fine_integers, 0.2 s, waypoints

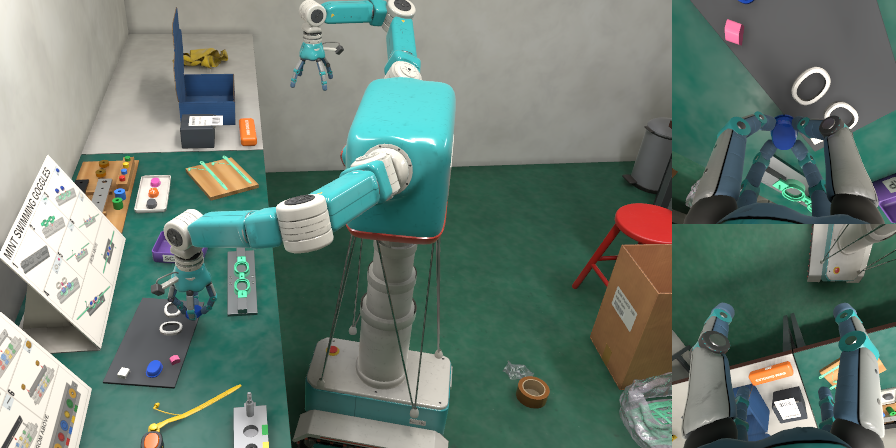R 345 -419 255, -1 0 -100, 69 72 -1, 126, tips 0 -73 123, 72 0 123, 0 72 123, -72 0 123. L 406 513 58, 0 1 -100, 96 27 0, 27, tips 0 20 123, 21 0 123, 0 -20 123, -21 0 123. Base. Camera -75 1558 1043, 13 -82 -55, -98 -19 4
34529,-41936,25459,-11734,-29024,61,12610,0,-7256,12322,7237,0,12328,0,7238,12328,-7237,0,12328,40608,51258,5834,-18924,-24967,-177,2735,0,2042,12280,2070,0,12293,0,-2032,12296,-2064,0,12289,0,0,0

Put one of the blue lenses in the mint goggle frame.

34549,-41941,25480,-11736,-29027,50,12610,0,-7253,12323,7235,0,12329,0,7235,12329,-7235,0,12329,38884,47215,5608,-15136,-27406,-151,1292,0,949,11826,433,0,11535,0,-382,11535,-461,0,11601,6,1,1
